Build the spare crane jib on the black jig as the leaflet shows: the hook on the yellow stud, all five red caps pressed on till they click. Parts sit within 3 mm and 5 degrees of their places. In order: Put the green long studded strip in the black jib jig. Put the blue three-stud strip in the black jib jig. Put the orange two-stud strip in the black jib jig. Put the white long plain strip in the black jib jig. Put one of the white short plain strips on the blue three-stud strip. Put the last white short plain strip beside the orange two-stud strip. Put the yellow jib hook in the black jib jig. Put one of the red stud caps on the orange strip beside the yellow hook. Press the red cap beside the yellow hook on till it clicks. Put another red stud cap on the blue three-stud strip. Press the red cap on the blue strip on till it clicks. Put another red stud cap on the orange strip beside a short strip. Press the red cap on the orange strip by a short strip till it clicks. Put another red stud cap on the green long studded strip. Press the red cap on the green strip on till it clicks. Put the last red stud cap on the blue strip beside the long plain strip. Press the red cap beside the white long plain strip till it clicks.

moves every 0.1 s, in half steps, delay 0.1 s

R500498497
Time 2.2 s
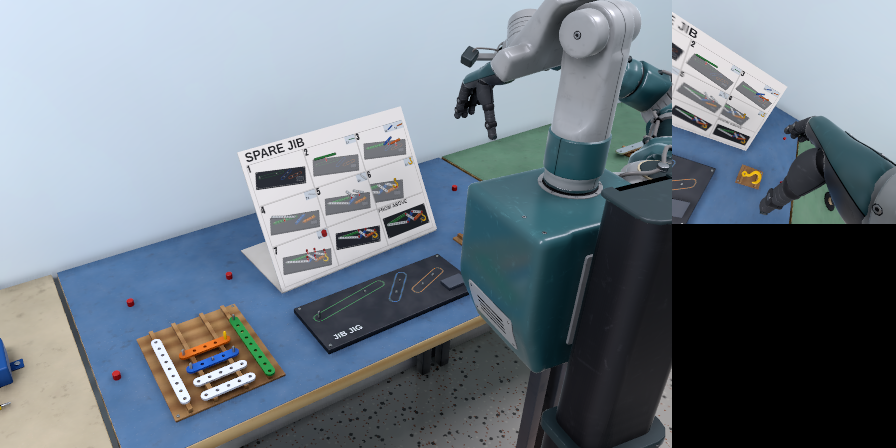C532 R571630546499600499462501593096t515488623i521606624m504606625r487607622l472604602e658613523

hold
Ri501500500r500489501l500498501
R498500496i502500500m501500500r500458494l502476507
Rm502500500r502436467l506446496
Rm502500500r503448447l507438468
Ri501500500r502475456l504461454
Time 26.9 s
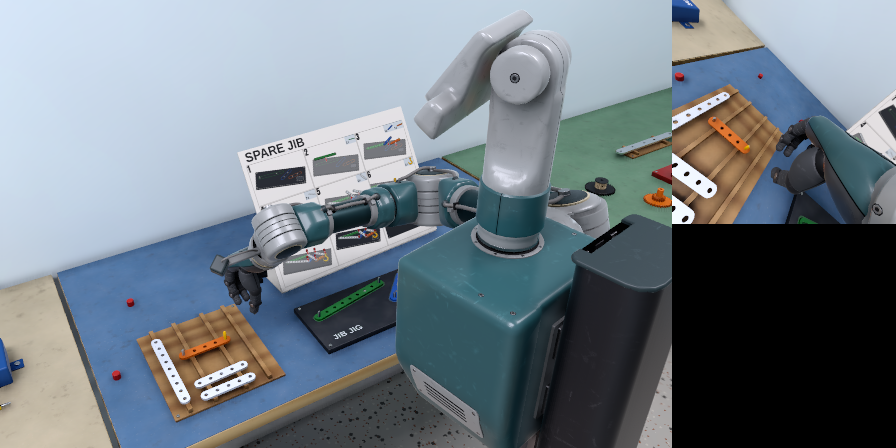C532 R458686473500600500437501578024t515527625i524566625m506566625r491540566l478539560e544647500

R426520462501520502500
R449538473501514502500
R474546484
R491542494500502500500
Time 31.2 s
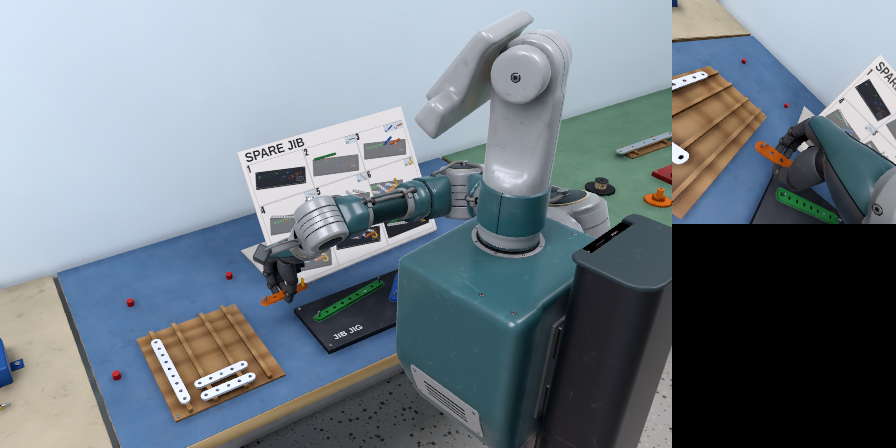C532 R480685482499600500437500578015t515532624i523562625m506561625r490541559l478541554e565646508

R600500544499490498500
R598500545499490498500
R598500545499490498500
R598498545500490500500
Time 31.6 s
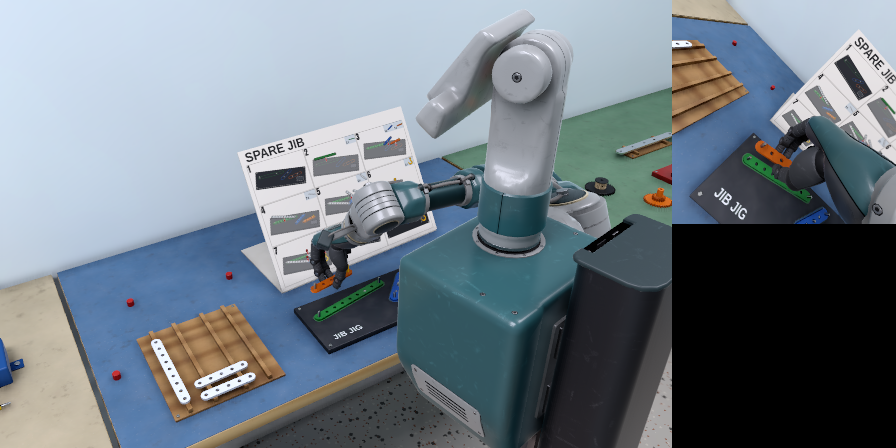C532 R501685492499600500432500573015t515532624i523562625m506561625r490541559l478541554e594642510

R598498545500490500500
R600500544499490498500
R598498545500490500500
R598498545500488500500t499507498i500497499
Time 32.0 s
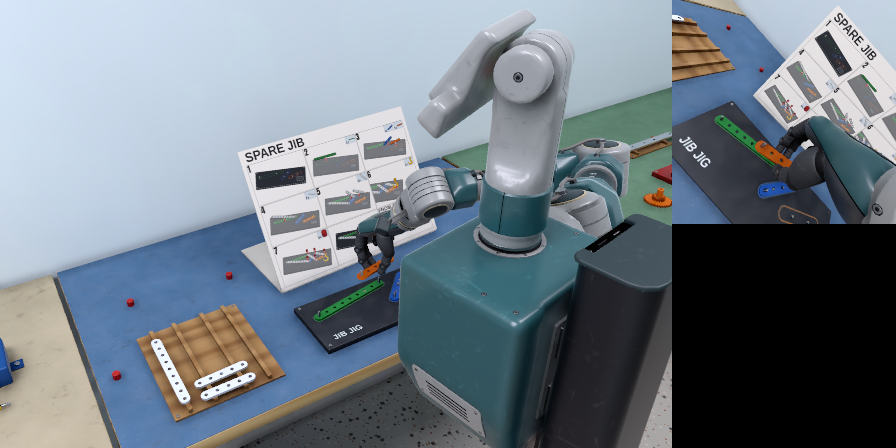C532 R523685502500600499426500567015t515532624i523562625m506561625r490541559l478541554e623633502

R595504543500490500500
R587512539500492500500
R565528530500494500500
R539544517500496500500
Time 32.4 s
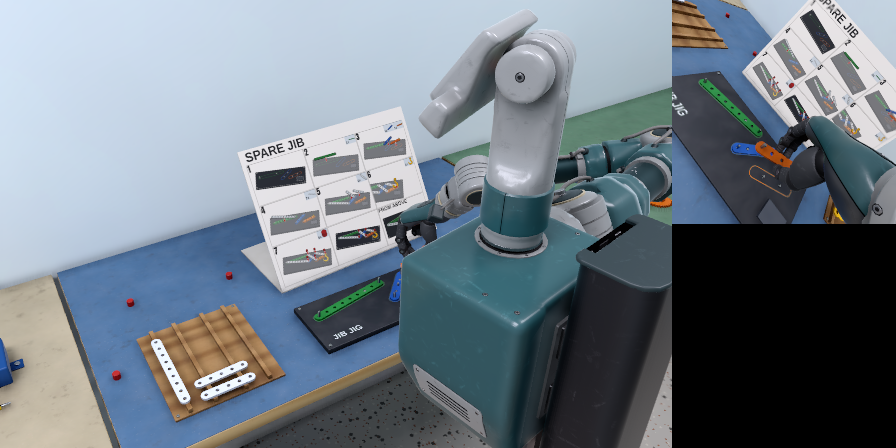C532 R545687513499600500421499561015t514532624i524562625m506561625r490541559l478541554e646620485

R513552505
R503548500
R500534497
R500516497
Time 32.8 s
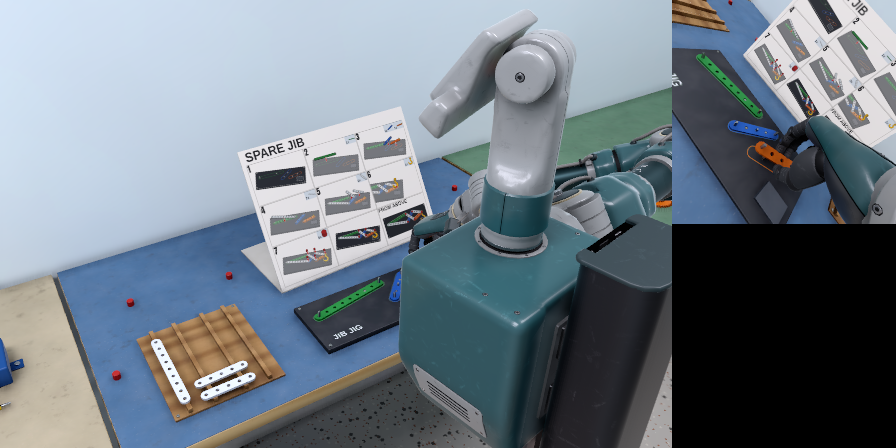C532 R548696515499600499420500560015t514532624i524562625m506561625r490541559l478541554e645620486

hold
hold
R498506497500502500500
R497512495
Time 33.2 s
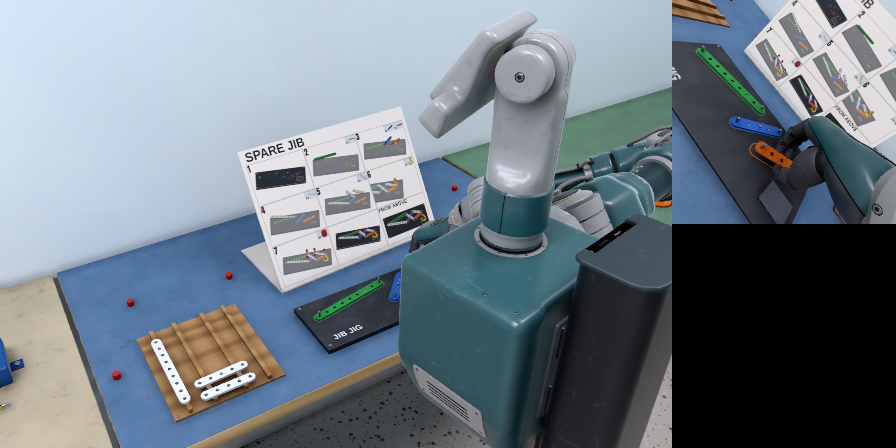C532 R548698515499600499420500560015t514532624i524562625m506561625r490541559l478541554e645621486

R499510496500502500500
hold
hold
hold
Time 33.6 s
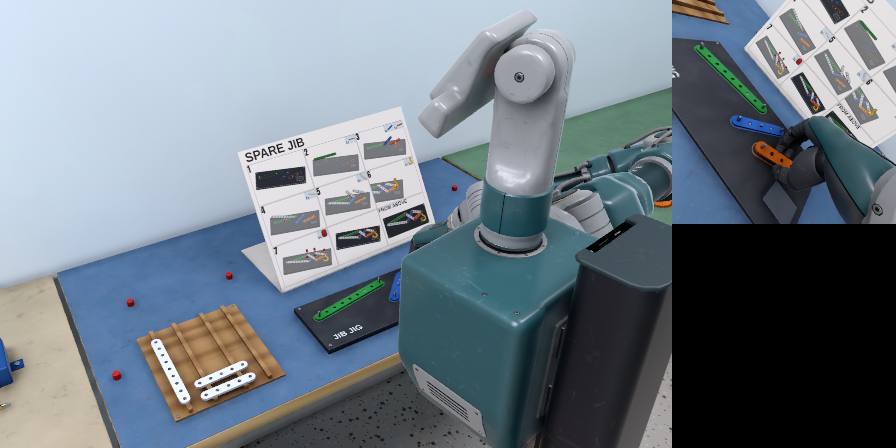C532 R548700514499600499421500561015t514532624i524562625m506561625r490541559l478541554e644622487

Rt501503499i500499500m500498499
Rt499500500i500499500m500499500
Rt500499500i500501500m500501500
R498500497t500499500i500502500m500502500
Rt500498500i500503500m500503500
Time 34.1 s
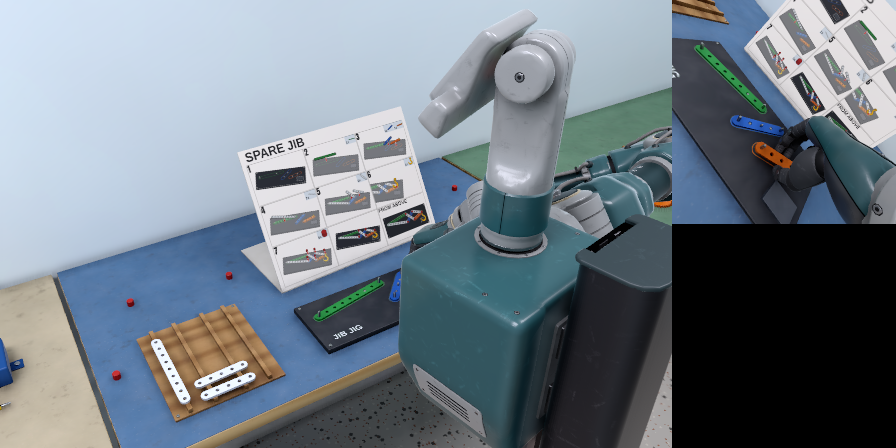C532 R548700514499600499421500561016t514531625i524562625m506562625r490541559l478541554e644622487

Rt500497500i500503500m500503500
R500498497t500496500m500503500r500500501l500499501
Rt501497500i500502500r500500502
Rl500500502
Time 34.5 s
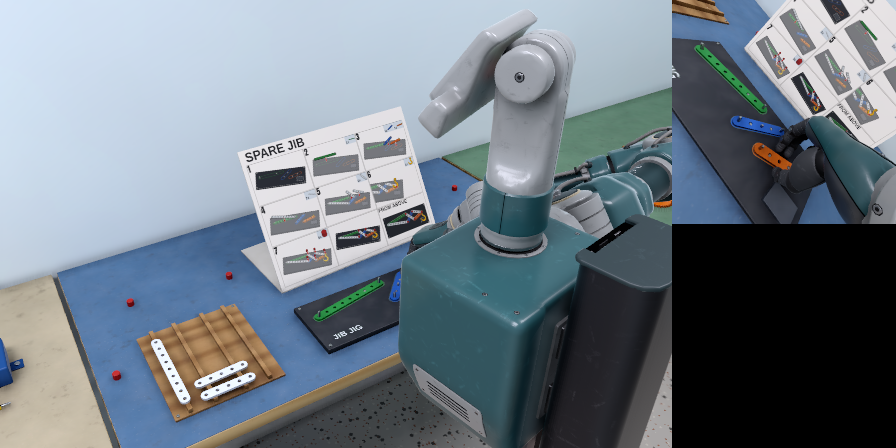C532 R548700514499600499421500561023t514528625i524565625m506565625r490541559l478541554e644622487

Rm500501500r500500502l500500502
Rr500500502
Rr500500502l500500502
Rr500500502
Rr500500502l501500501
hold
R500486497t500503500m500499500r500499502l501499502
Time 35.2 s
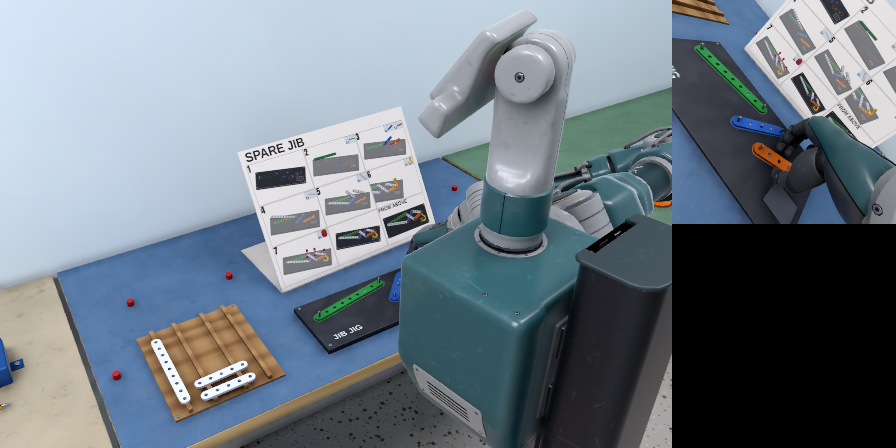C532 R548700514499600499421500561025t515527625i524566625m506567625r490541564l478540558e644622487

R500464497t501507499i500498500m500497499r500499500l501499500
R494442495r500500497l500500498
R485430489500496500500t500499500i500499500m500499500r500500501l500500501
R462440478500490500500
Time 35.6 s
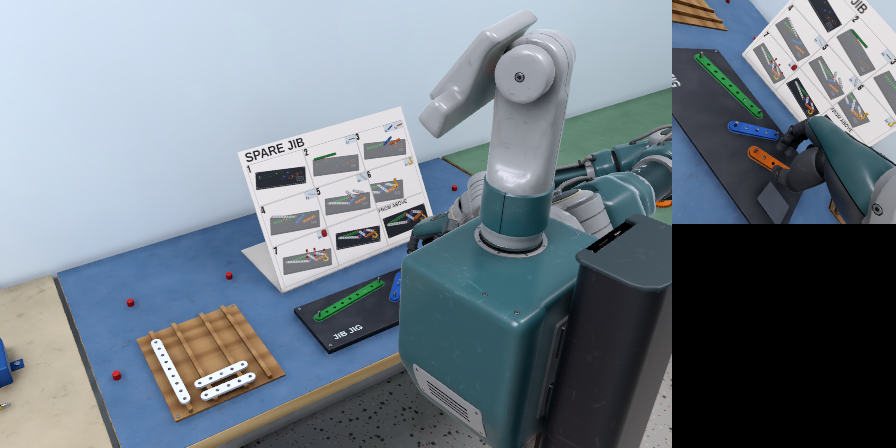C532 R547691514499600499421500561017t516533624i524565625m506565625r490541563l479540557e646620485

R436464465500482500500r500500502
R415486453500476500500r500500501
R406496447500472500500e433540558
R403498446502472499500
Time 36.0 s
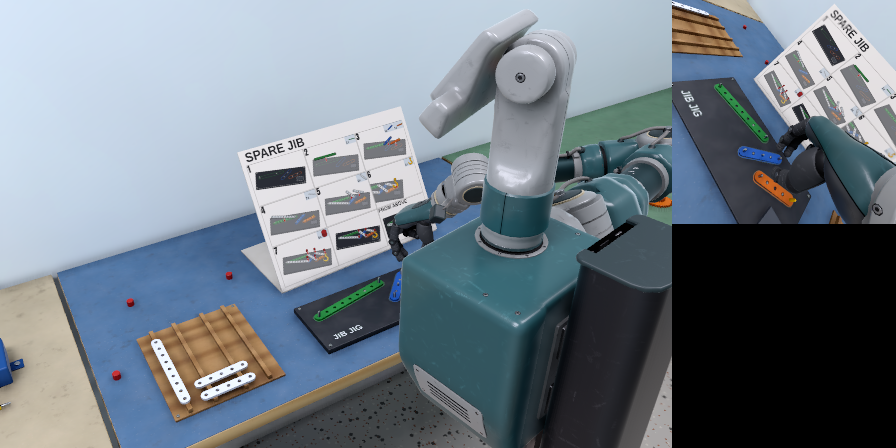C532 R535685507499600499414500552022t515528624i524565625m506565625r490540566l478539559e639625492

R403498446502472499500
R405500445500472500500
R405500445500472500500
R405500445500474500500e398528536
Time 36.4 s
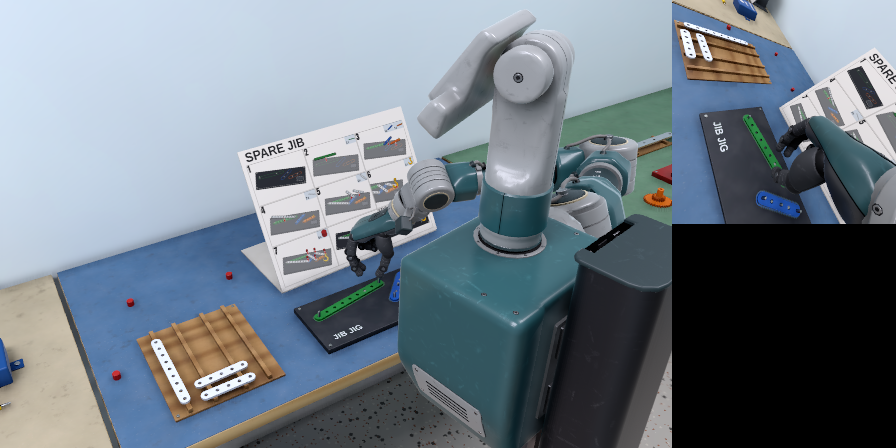C532 R512685495500600499405500530022t515528624i524565625m506565625r490540566l478539560e614636506

R403500446501474502500e395522528
R403498446501472502500e395518521
R405498445500472500500
R405500445500472500500
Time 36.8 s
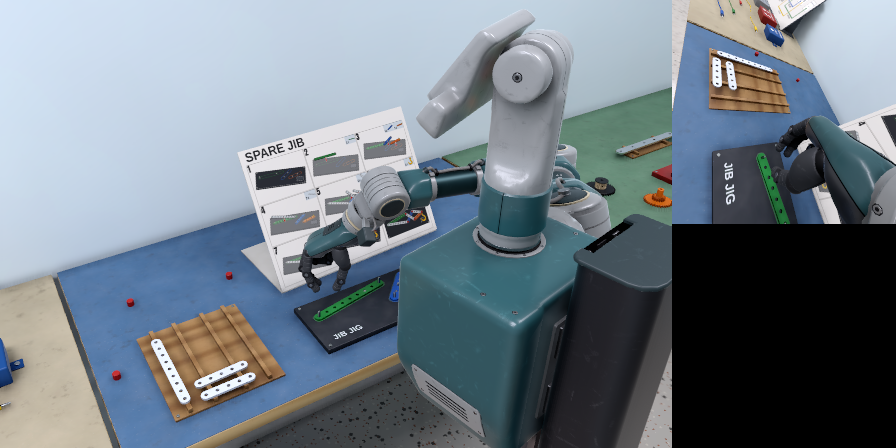C532 R494685485500600500401500513022t515528624i524565625m506565625r490540566l478539560e596639510

R405500445501472502500
R405498445501472502500
R405498445500472500500
R405498445500474500500e394498479
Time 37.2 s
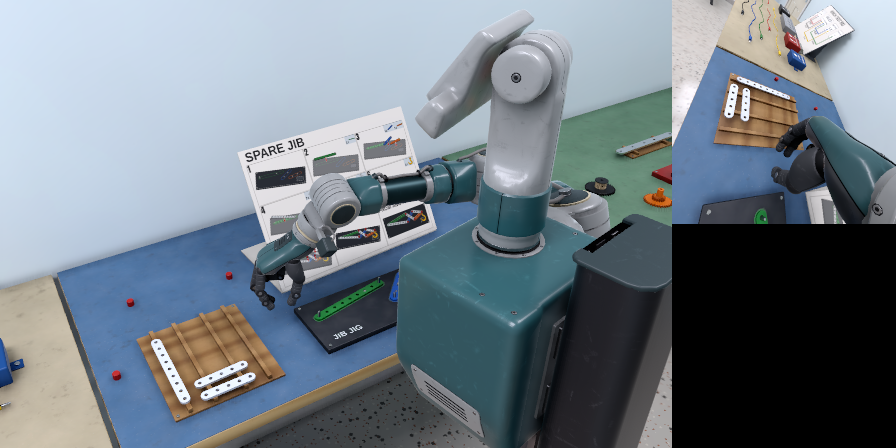C532 R473685474500600500400500491022t515528624i524565625m506565625r490540566l478539560e573642510

R405500445501474502500e397496473
R406500447501472502500e402498466
R406500447498472501500e405498460
R405498445498472501500
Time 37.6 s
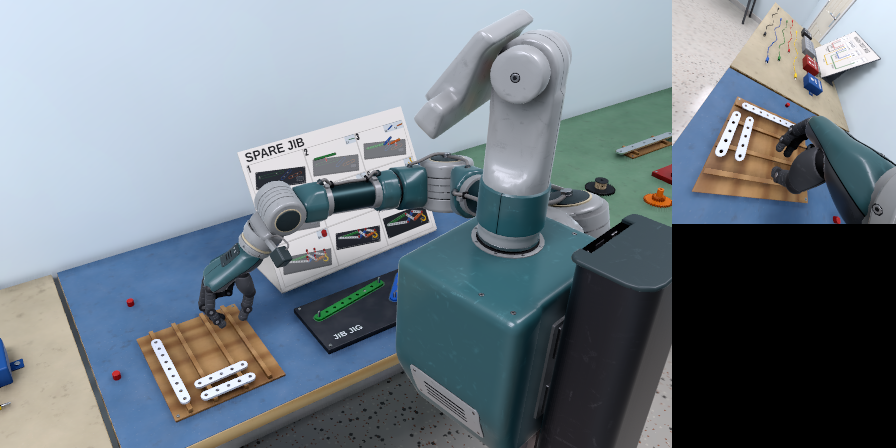C532 R453685463501600500404501471022t515528624i524565625m506565625r490540566l478539560e550642504

R406500447501472502500
R418510453501476502500
R437530464501482502500
R462544478501490502500
